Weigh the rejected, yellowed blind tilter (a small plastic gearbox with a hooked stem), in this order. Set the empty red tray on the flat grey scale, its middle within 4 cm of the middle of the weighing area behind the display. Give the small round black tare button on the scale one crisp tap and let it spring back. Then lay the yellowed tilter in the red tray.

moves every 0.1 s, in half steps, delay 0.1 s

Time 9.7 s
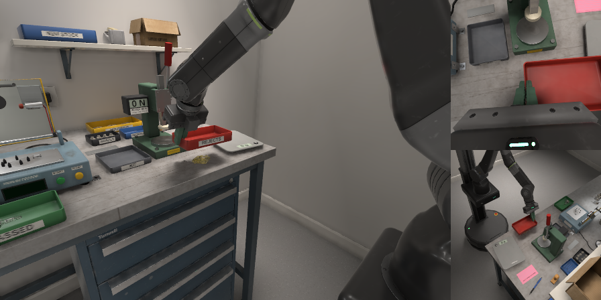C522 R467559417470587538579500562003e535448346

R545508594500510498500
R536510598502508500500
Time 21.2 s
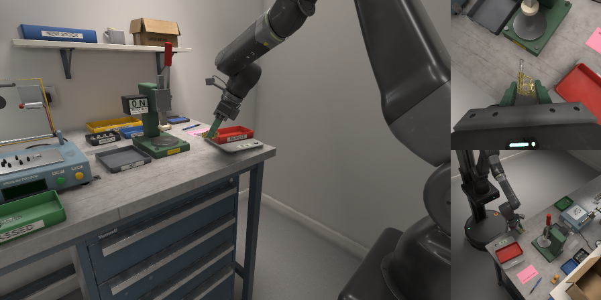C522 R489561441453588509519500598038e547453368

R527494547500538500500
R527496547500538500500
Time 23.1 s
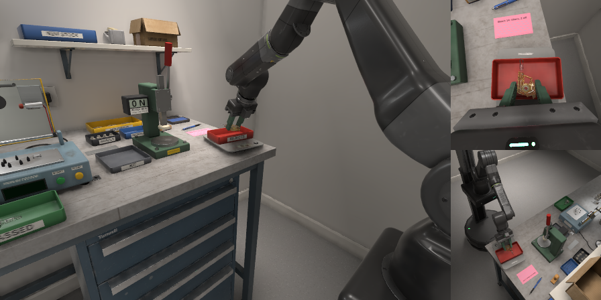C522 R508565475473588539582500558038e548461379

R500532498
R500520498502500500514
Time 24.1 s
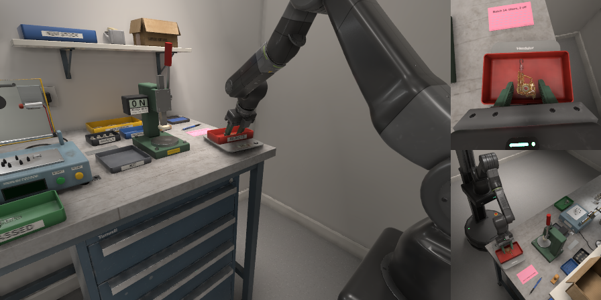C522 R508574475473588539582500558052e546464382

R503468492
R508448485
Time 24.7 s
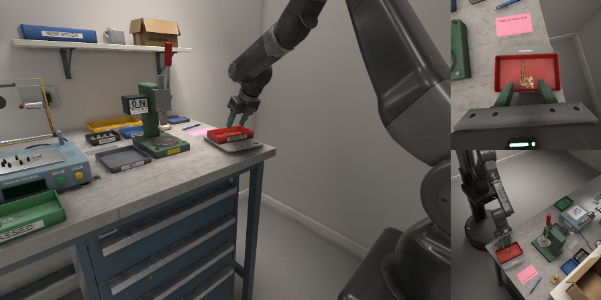C522 R511559470473588539582500557052e551455374

R535454426498506498540
R535462428498506500540
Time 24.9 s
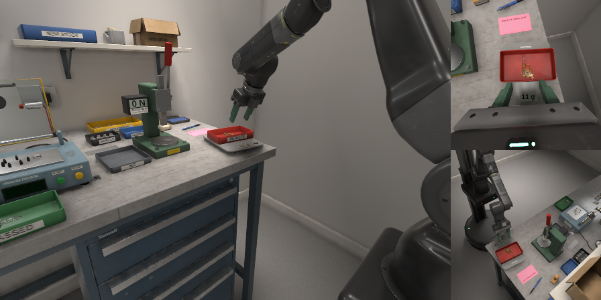C522 R514552463474588539583500556068e555449367

R532466436496504499521
R525476453496504497500
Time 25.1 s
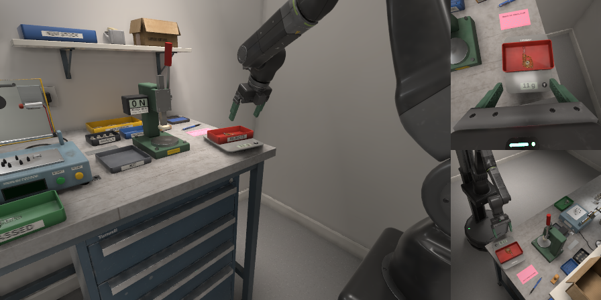C522 R519547453475589539584500553110e560442357

R515486468
R507492483
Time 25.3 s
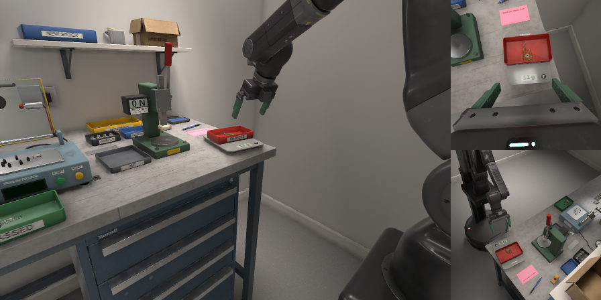C522 R521545449477589538585500552110e561440354

hold
hold
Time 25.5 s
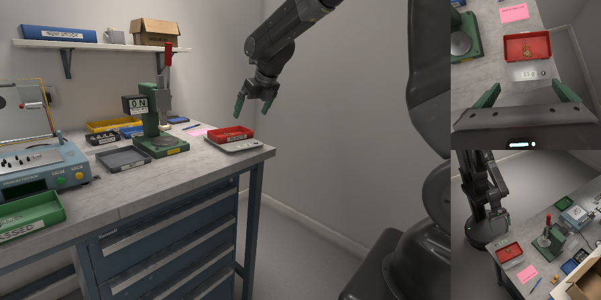C522 R522544448477589538585500552110e562440353

hold
hold
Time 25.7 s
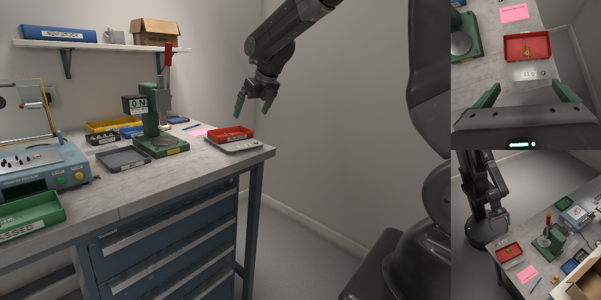C522 R522544448477589538585500552110e562440353

hold
hold
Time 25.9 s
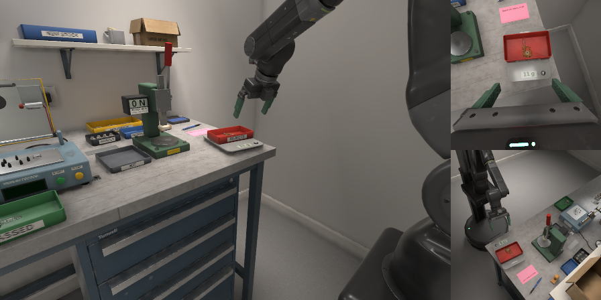C522 R522544448477590538585500552110e562440353

hold
hold
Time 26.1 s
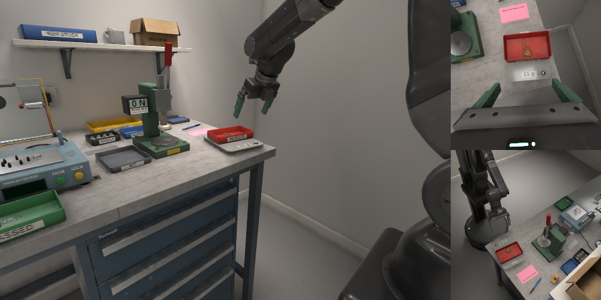C522 R522544448477590538585500552110e562440353

hold
hold
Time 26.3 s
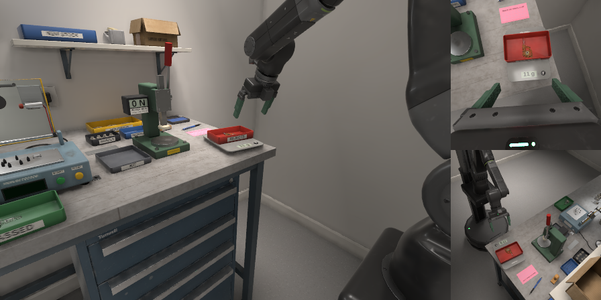C522 R522544448477590538585500552110e562440353

hold
hold
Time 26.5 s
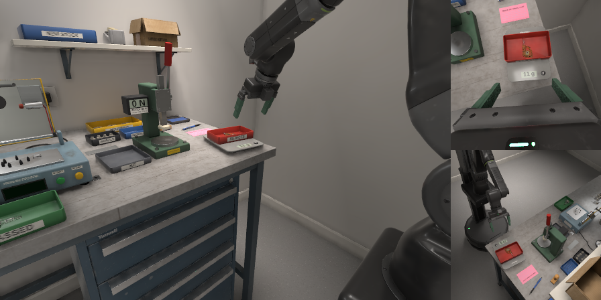C522 R522544448477590538585500552110e562440353

done
